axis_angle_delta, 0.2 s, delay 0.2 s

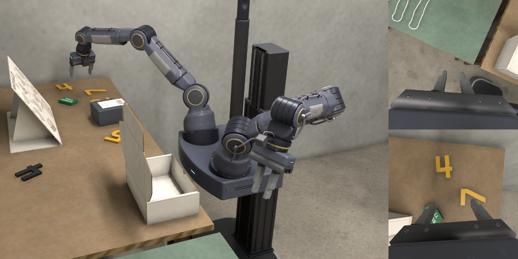R 470 -694 126, 10 -39 -91, -97 -23 0, 84. L 206 603 181, 32 12 -94, 34 -94 0, 30. Base. Camera 768 1470 844, -35 -83 -43, -93 38 2

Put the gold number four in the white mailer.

right position: 0.0 0.0 -0.1
left position: 0.0 0.0 0.0
base: 4.5 -6.5 -0.3
